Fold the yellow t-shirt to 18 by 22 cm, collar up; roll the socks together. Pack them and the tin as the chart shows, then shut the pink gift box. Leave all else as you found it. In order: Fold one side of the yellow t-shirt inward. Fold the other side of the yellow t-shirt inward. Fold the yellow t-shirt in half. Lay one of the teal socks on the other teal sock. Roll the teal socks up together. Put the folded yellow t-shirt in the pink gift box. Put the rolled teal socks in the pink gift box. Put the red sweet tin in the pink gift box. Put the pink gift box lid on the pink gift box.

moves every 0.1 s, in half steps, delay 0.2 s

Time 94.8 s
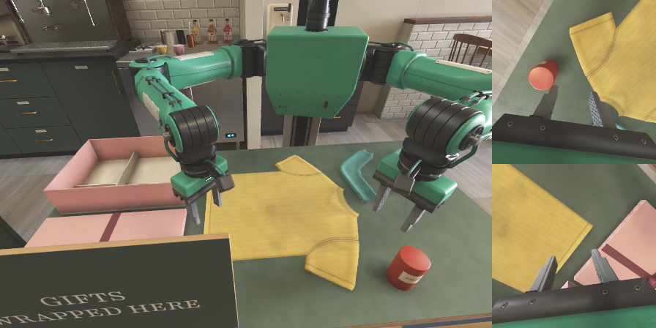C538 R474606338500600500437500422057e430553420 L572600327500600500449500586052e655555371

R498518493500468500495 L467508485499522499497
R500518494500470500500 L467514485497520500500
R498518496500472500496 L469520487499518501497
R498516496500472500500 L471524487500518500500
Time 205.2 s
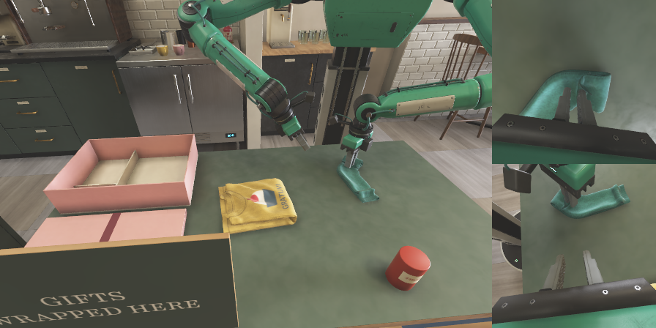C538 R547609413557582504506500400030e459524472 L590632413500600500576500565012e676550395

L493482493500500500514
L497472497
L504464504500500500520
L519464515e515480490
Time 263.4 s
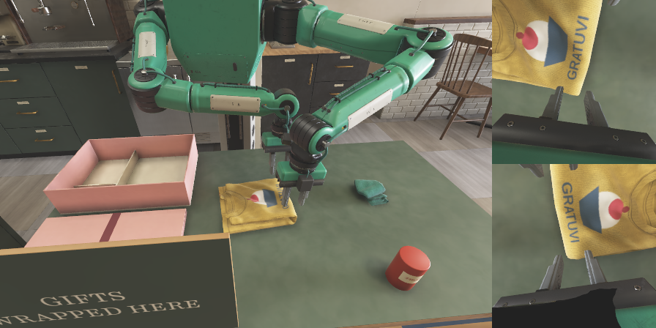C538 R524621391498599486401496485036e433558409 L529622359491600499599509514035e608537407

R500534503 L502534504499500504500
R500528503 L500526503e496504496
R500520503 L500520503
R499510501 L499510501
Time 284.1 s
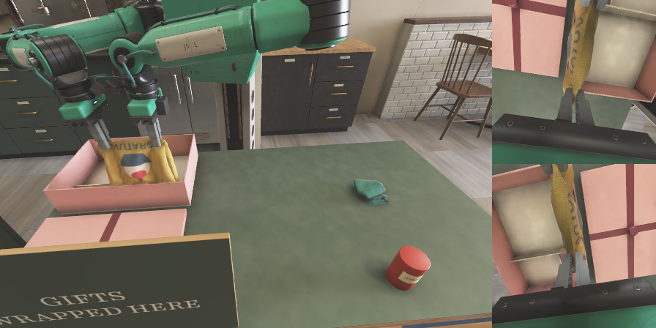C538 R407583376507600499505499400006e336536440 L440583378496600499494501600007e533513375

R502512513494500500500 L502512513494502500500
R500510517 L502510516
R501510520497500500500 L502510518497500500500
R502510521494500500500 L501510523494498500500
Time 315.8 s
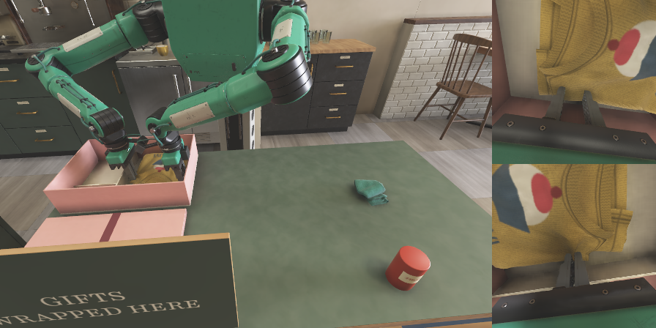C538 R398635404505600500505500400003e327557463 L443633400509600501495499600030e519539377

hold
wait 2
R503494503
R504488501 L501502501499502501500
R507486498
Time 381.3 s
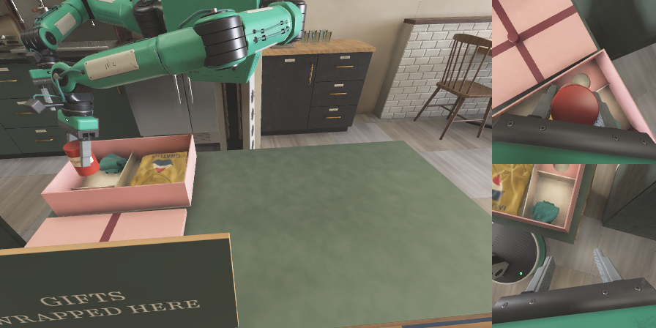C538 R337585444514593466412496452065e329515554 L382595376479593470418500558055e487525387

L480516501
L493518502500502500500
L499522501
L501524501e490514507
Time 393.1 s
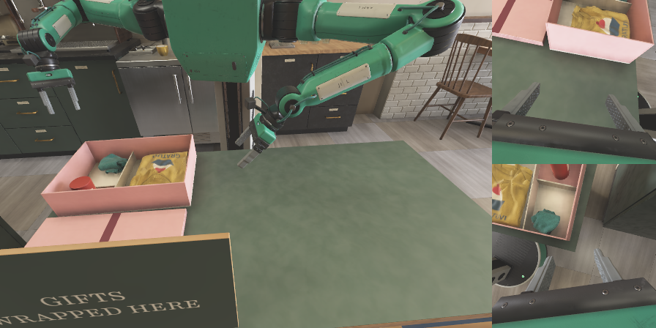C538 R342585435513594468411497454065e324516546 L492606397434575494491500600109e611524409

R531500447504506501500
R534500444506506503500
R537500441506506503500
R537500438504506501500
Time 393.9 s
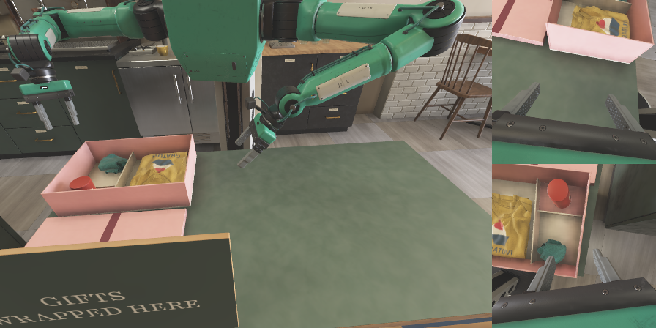C538 R356586409509596475407499463062e314528511 L492605397434575494491500600109e611524409

R543502428506508503500e514518389
R546502428506508503500
R549504428506508503500
R552506425506508503500
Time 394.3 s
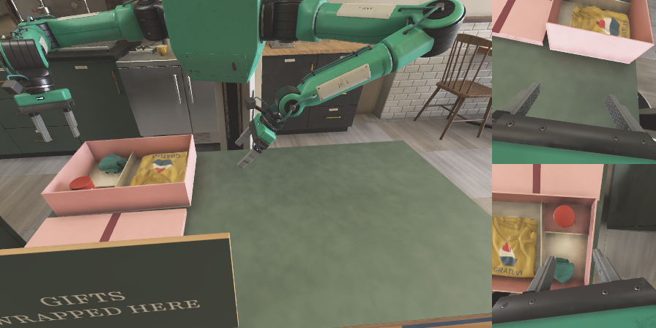C538 R367587391506598480405500469062e316535482 L492606397434575494491500600109e611524409

R555508425507510501500
R553510426507510501500
R553512426506508503497
R552512428506508503500
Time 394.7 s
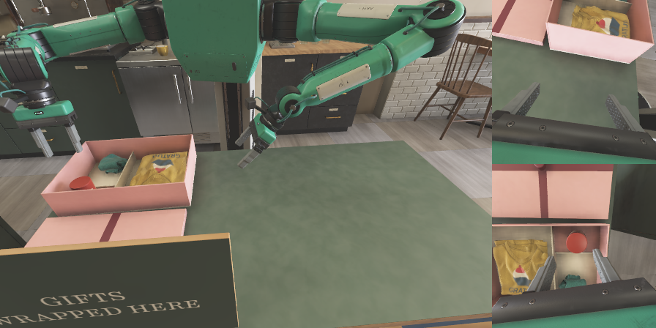C538 R378589373504599486403501476062e325539459 L492606397434575494491500600109e611524409

R550514429506508503500e559506415
R549514431506508503500e561504421
R545516432506510503500e563508428
R541520437507510501500e567506429
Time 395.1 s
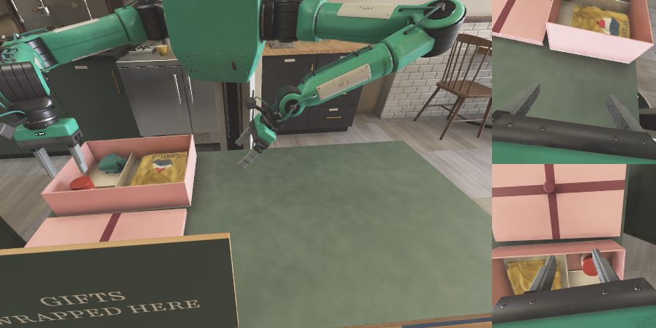C538 R388592359502600491402500482059e334541444 L492605397434575494491500600109e611524409

R537520438504508501500
R534518441504506501500
R530524443504506501497
R525532441501506501500
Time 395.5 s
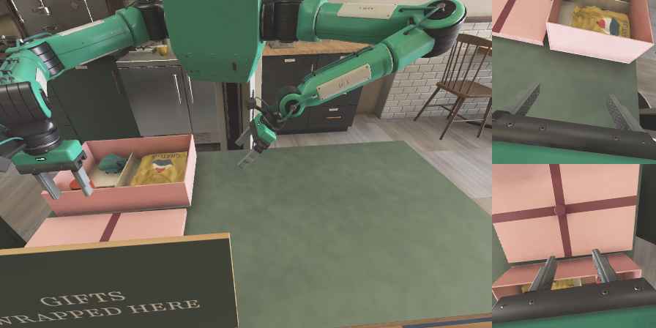C538 R398598343500600497401500489059e352542425 L492606397434575494491500600109e611524409

R523540447501506501500
R517542458501506501500
R509544473500504500500
R503544489
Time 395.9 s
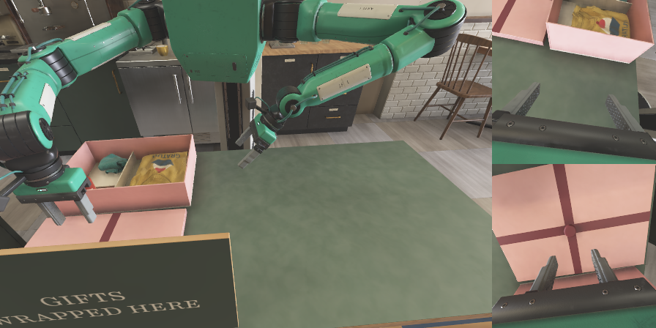C538 R403606331499600500400499494056e366545416 L492606397434575494491500600109e611524409

R500542497
R499540499500500500500
R500538500
R501532501
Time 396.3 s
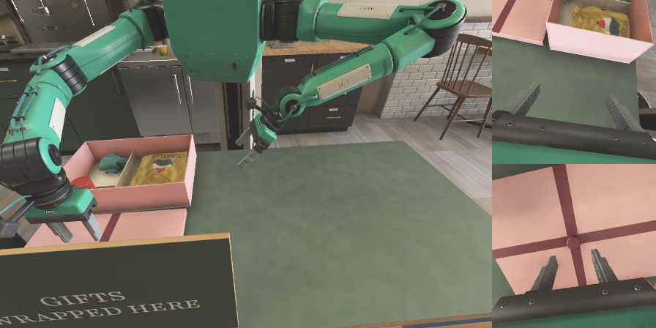C538 R404615329500600500400500494056e370549415 L492605397434575494491500600109e611524409

R497522503e510508498
R497508503e507498496
hold
hold
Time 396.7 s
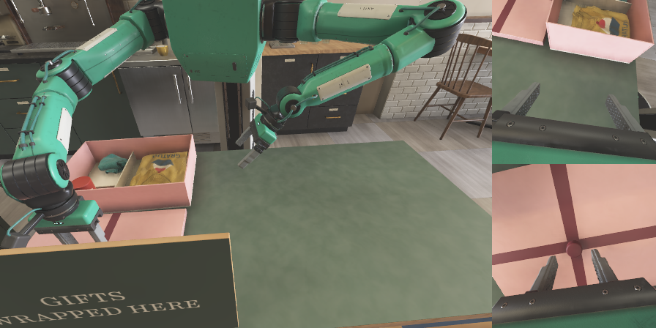C538 R404622328500600501400500494056e373552415 L492606397434575494491500600109e611524409

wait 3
R497498503
hold
R499498504
hold
hold
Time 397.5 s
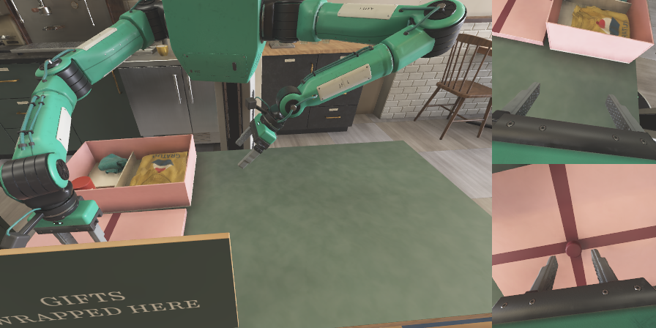C538 R404622329500600500400500494056e372552415 L492606397434575494491500600109e611524409

R499510499499502499496
R497522497499502499492
R499528499
R500524500500500500497
R500518503
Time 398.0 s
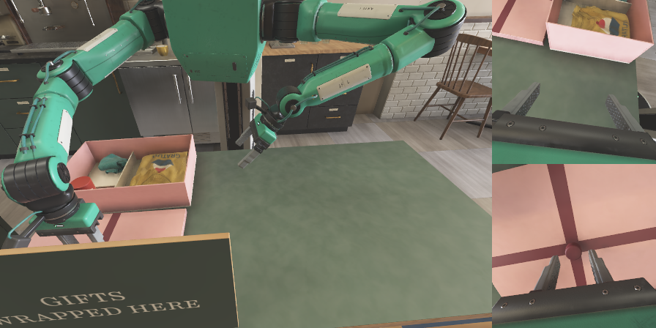C538 R404625328500600500400500495048e374554415 L492606397434575494491500600109e611524409

R500514503
R499508504
hold
hold
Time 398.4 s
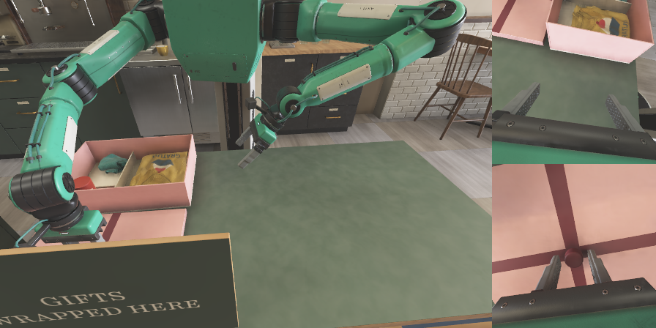C538 R404630328500600500400500495045e375556415 L492606397434575494491500600109e611524409

hold
R499500501
R500502500499498499500
R500504500
R499506501
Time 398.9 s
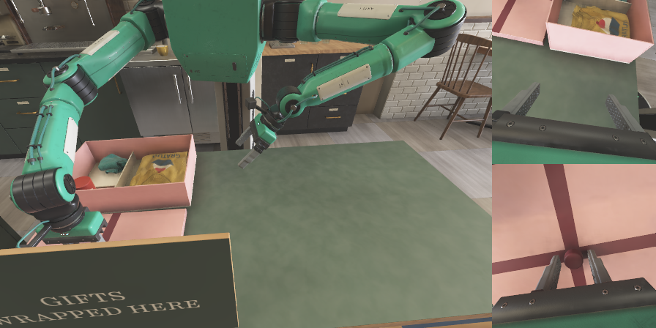C538 R404630328500600500400500495045e375556415 L492606397434575494491500600109e611524409

R500506503
R499504504499500501500
R499504504
R500504503
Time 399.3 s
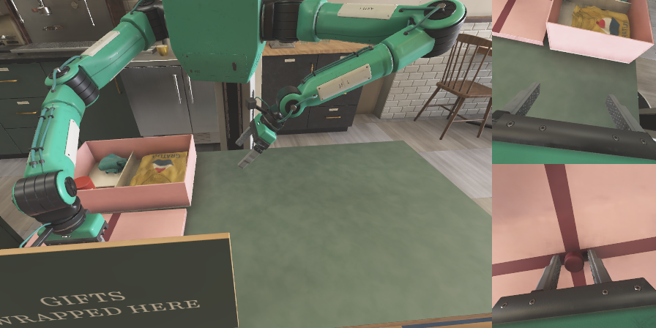C538 R404632328500600500400500494045e376556415 L492606397434575494491500600109e611524409

R499502501
R499498501
hold
hold
hold
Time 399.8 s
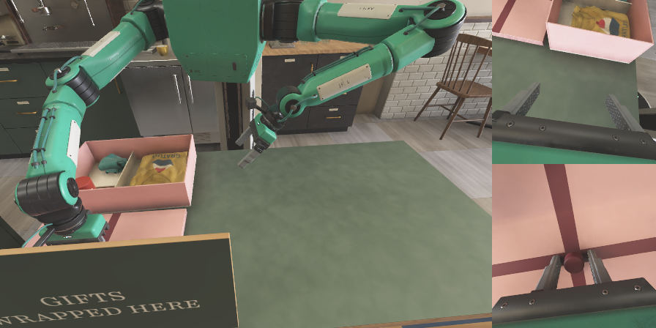C538 R404632328500600499400500494045e376557415 L492606397434575494491500600109e611524409

hold
hold
R500498503500500500491
hold
R499496501
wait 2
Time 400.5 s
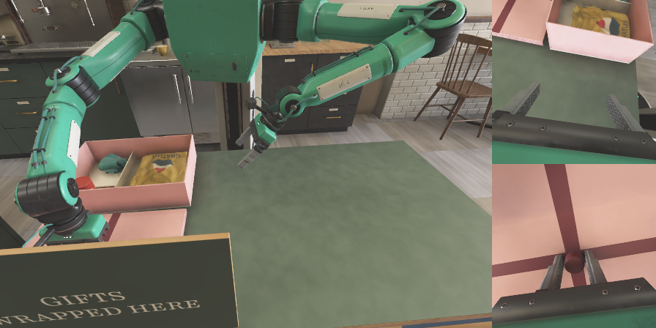C538 R404632328500600500400500494036e376557415 L492606397434575494491500600109e611524409

R499498504500500500464
hold
hold
hold
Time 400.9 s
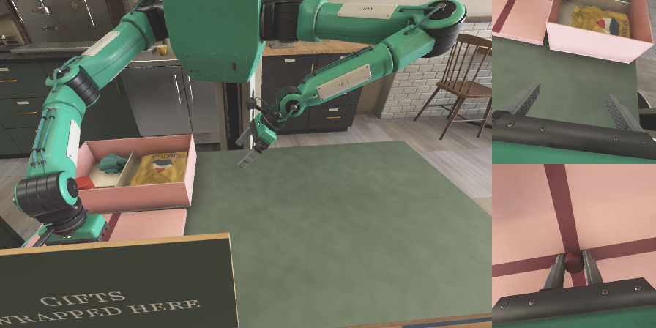C538 R404632328500600500400500494029e376557415 L492606397434575494491500600109e611524409

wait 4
R500494503
R500490503
R499482501
R499478501
R500476500
R499476499
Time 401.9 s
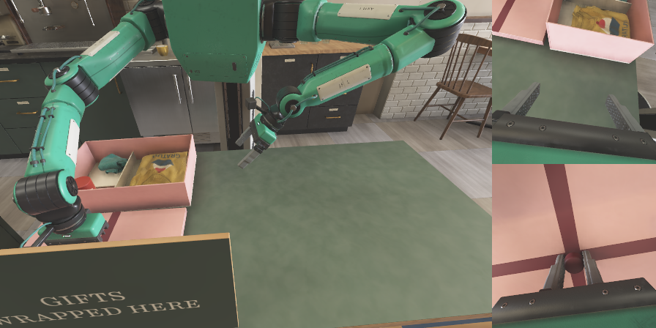C538 R404631328500600500400500494029e376556415 L492606397434575494491500600109e611524409

R499482501
hold
hold
hold
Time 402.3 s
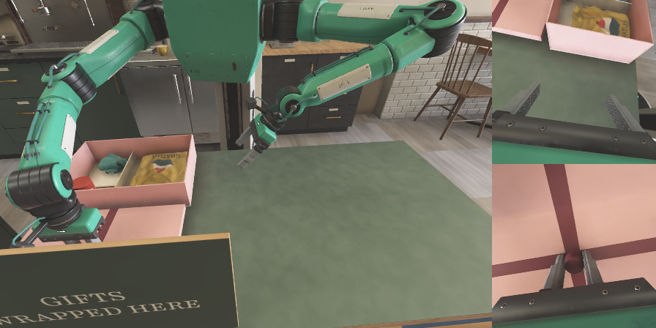C538 R404627327500600500400500494029e375554415 L492606397434575494491500600109e611524409

R499490501
R499482501
R499476501
R497472500
R499466499
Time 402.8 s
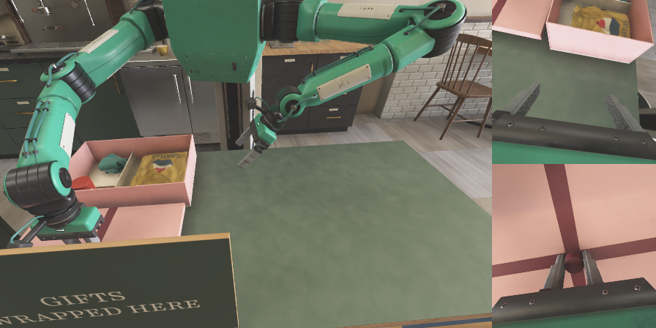C538 R404625327500600500400500494029e374553415 L492606397434575494491500600109e611524409

R500464500
R500462503
R499460501
R499454501
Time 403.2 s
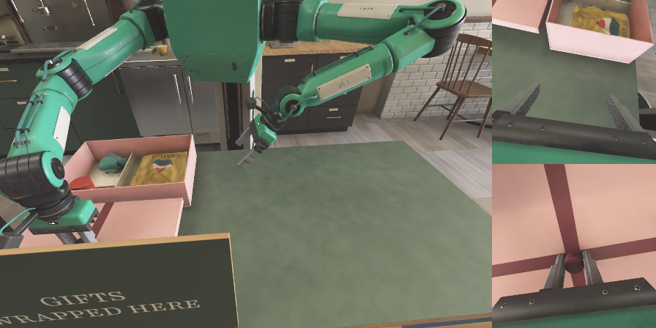C538 R404618326500600500400500494029e373550414 L492606397434575494491500600109e611524409

R499452504
R499452504e496474496
R499452507e494476497
R498454520e480480506
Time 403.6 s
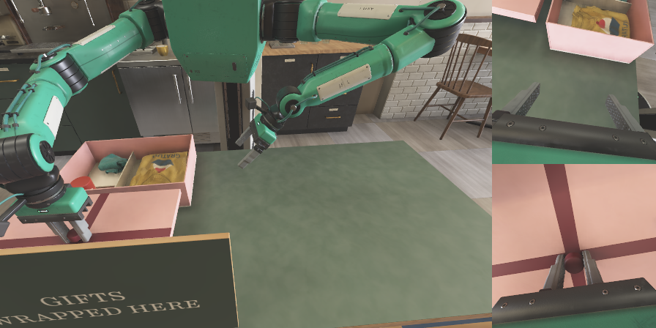C538 R404610326500600500400500494029e371547414 L492606397434575494491500600109e611524409

R500462535
R497474547
R499486554
R497494558
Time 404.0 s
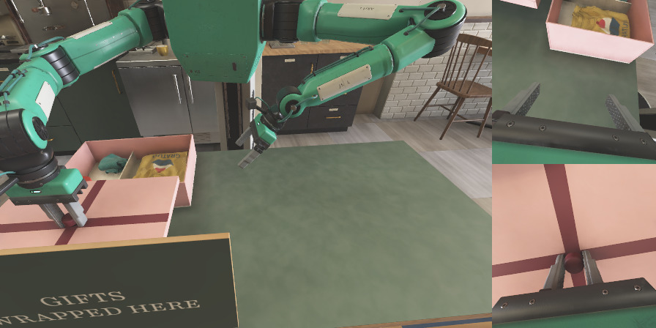C538 R404600331500600499400500494029e363543417 L492606397434575494491500600109e611524409

R497496561501498499500
R496496562
R498498564
R498498564e464500529
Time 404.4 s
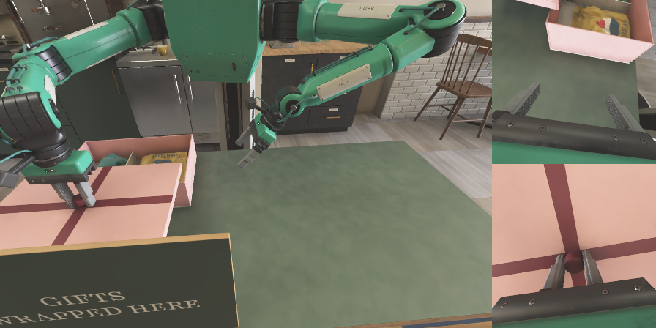C538 R404599344500600499400500494029e353544425 L492606397434575494491500600109e611524409

R496498562
R497498561
R497498561500498500500
R496498560
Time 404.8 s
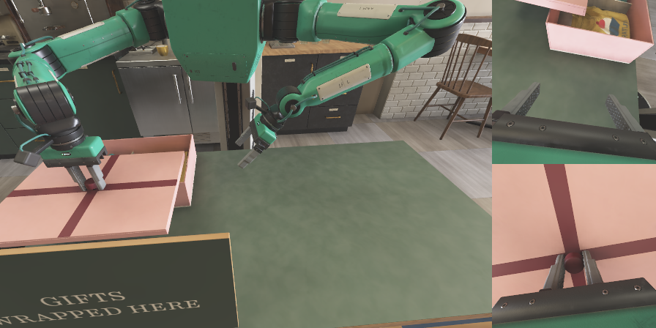C538 R403599357500600499400500494029e345545432 L492606397434575494491500600109e611524409

R499500559
R499500559
R499498557
R497498555
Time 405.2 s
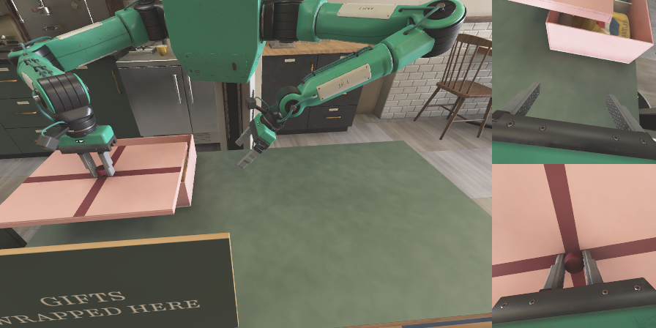C538 R403599369500600499400500493029e340546438 L492606397434575494491500600109e611524409

R497498555
R499498554501498499500e482498525
R499500551e482496525
R498500548e484496523
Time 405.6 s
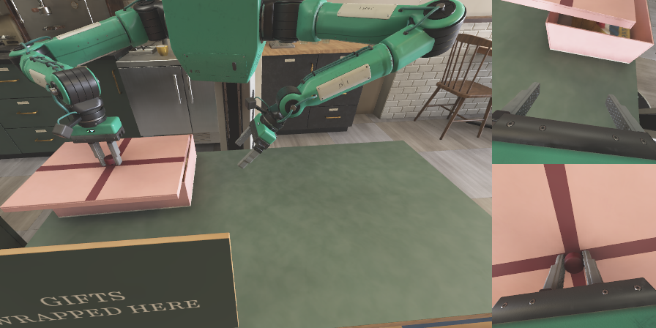C538 R403599382500600499400500493029e333546446 L492606397434575494491500600109e611524409

R498500548
R497500547
R498502545
R500504538
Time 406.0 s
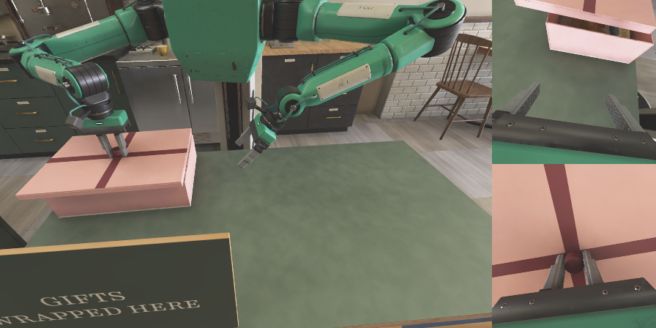C538 R402600393500600499400500492029e329546452 L492606397434575494491500600109e611524409

R499506530
R498508523
R499510518
R500512514
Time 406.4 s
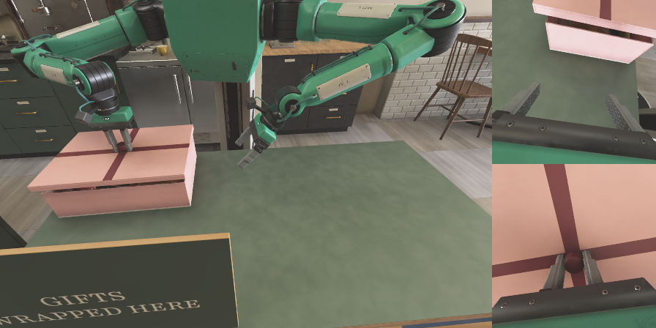C538 R402601399500600499400500492029e328546455 L492606397434575494491500600109e611524409

R500512511
R500508506
hold
hold
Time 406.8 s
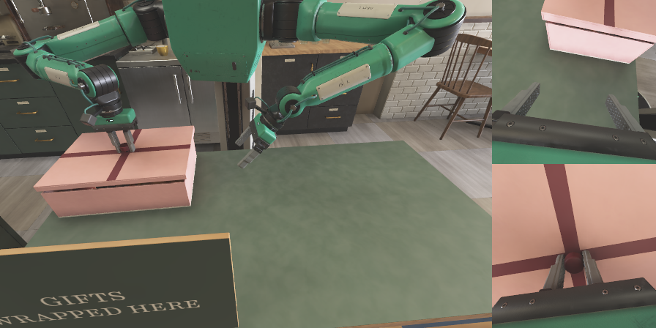C538 R402604402500600499400500492029e327548458 L492606397434575494491500600109e611524409

hold
hold
hold
R501496501
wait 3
R497498497
R496500493500498503500
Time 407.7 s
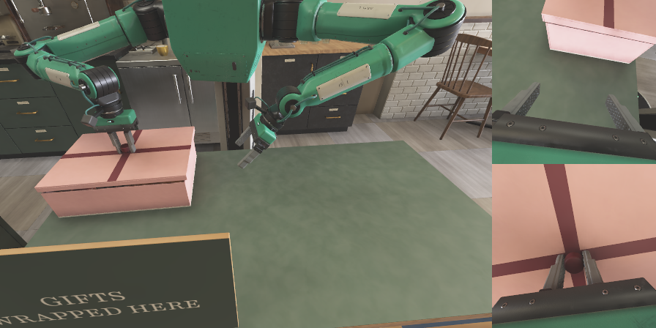C538 R402605402500600499400500492029e327548457 L492606397434575494491500600109e611524409

R497502494
R500502500
hold
hold
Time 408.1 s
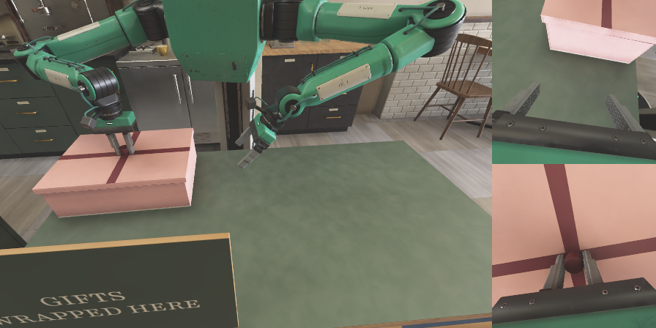C538 R402606401499600500400499491029e328548457 L492606397434575494491500600109e611524409

hold
R500498503
R500500503500502500500
hold
hold
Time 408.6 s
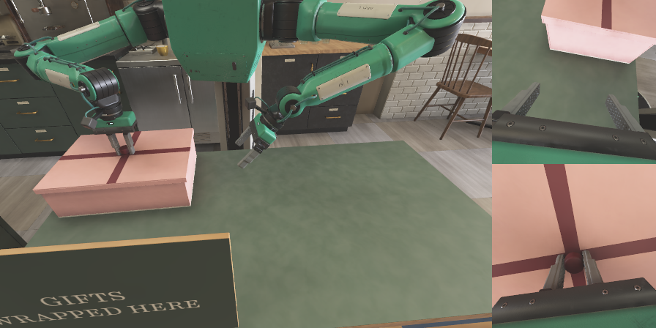C538 R402606401499600500400499491029e328548457 L492606397434575494491500600109e611524409

R500496503
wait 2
R499500501
R499504501
R500504503
R501504501
